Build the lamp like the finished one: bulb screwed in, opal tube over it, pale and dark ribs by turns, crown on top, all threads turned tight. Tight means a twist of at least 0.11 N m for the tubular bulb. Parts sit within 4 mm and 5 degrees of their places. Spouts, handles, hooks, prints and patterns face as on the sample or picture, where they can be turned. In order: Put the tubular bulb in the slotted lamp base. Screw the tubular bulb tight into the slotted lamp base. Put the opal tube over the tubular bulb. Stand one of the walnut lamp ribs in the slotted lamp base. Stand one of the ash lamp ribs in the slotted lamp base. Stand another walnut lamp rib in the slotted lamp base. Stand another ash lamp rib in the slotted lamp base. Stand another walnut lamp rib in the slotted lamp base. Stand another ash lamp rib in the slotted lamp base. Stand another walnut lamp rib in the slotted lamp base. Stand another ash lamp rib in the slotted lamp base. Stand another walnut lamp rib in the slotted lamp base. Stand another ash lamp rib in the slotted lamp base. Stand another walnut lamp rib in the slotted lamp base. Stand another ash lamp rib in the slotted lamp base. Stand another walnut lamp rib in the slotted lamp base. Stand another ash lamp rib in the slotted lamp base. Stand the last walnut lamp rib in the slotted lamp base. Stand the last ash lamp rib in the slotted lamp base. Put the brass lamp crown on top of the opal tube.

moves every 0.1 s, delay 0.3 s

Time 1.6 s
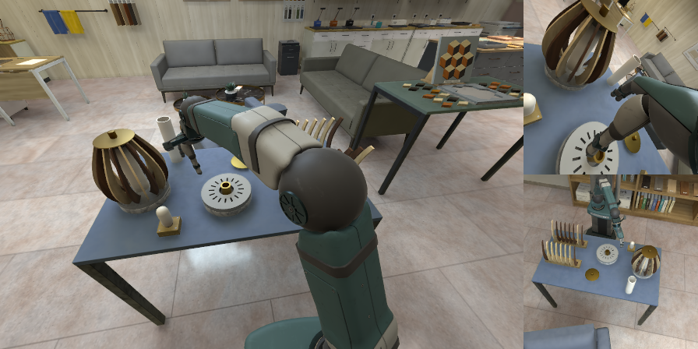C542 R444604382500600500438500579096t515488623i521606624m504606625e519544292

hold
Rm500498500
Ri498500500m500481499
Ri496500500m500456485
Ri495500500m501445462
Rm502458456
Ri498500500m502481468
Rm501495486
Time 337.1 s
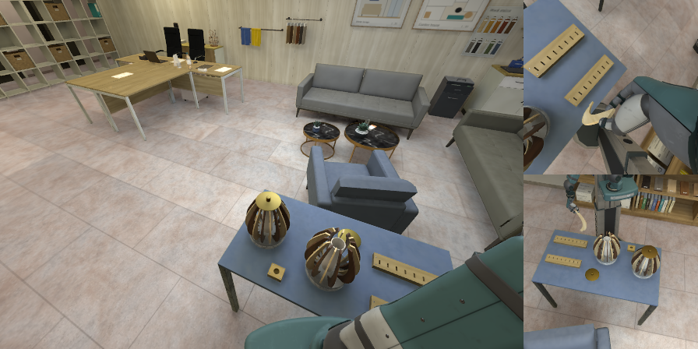C542 R627669296444580522575560471006t515532624i516562625m506545563e578543273

R461502537500447500500
R460504543500445500500
R459509550499443501500
R459513556499443500500
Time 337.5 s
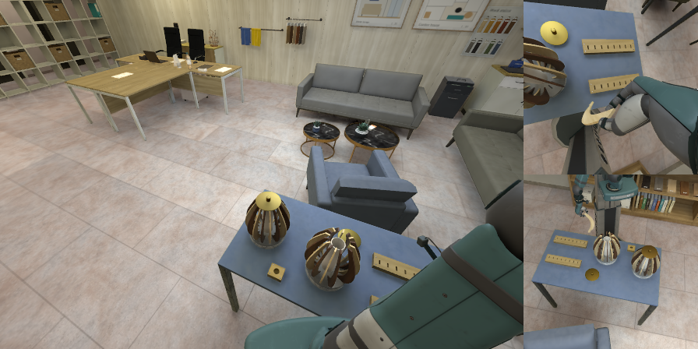C542 R611669307444580480576560527006t516532624i516562625m506545563e572541278

R462517558500448500500
R466519556500455500500
R472518548500465500500
R479515539501474500500
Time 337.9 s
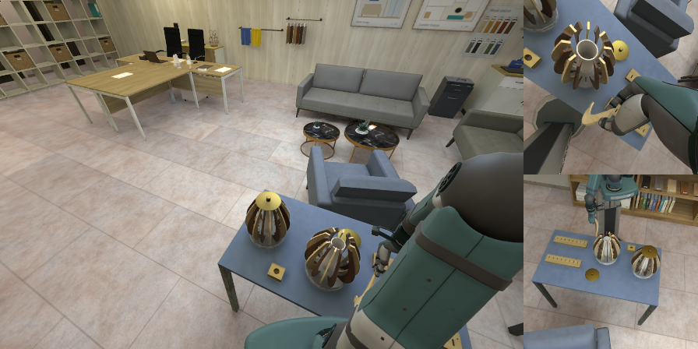C542 R596672325476580445532560573006t516532624i516562625m506545563e567543290

R487511527501484500500
R493507516501493500500
R497504507501498500500
hold
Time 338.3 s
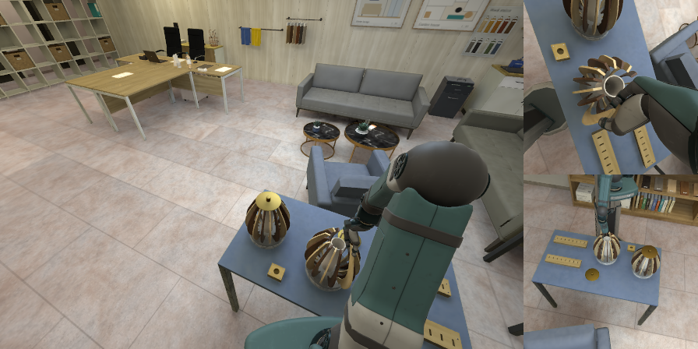C542 R585679345508580440489561579006t516532624i516562625m506545563e564550305

hold
R501499500500500500500m499498500
hold
Rm499498500
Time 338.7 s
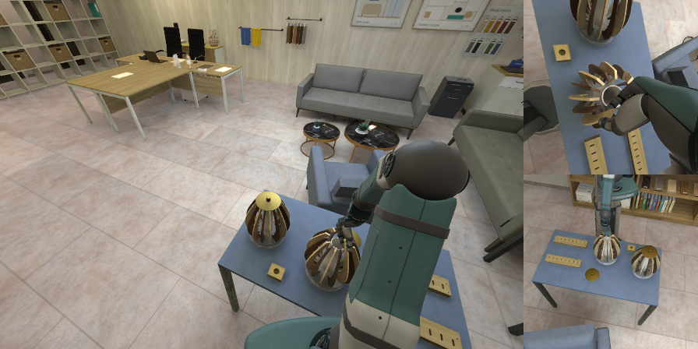C542 R583682349512580441484560578006t516532624i516562625m506545563e563552309

Rm500498500
Rm500498501
hold
hold
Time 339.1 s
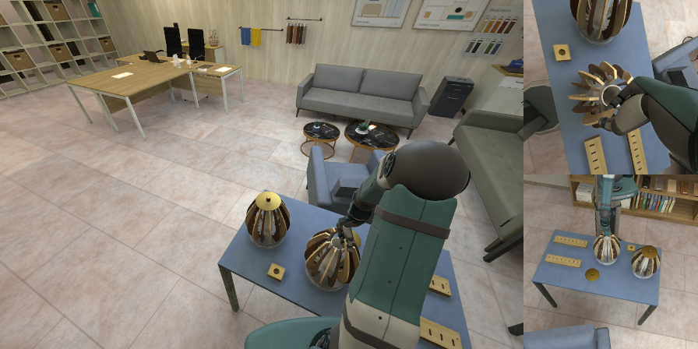C542 R583681349512580441484560578005t516532624i516562625m506543563e564552309

hold
hold
hold
hold
